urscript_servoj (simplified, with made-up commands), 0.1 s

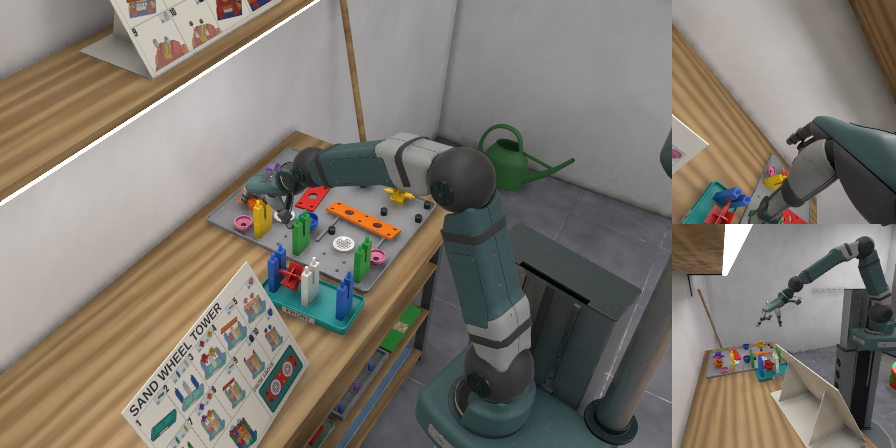R joints 92 17 105 14 -17, 45 -593 342, -19 -14 -97, 20 -97 10, 72, tips 15 -12 123, 15 106 124, 6 44 74. Torso joints 674. Base. Camera 803 296 1332, -56 -51 -66, -69 72 3
servoj([1.6067, 0.2986, 1.8282, 0.2396, -0.3015])
rq_move(64)
set_thumb([0.015, -0.012, 0.123])
set_index([0.015, 0.106, 0.124])
set_middle([0.006, 0.044, 0.074])
set_torso([0.674])
set_base([0.000, 0.000, 0.0000])

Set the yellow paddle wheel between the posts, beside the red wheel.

set_base([-0.016, 0.000, 0.0044])
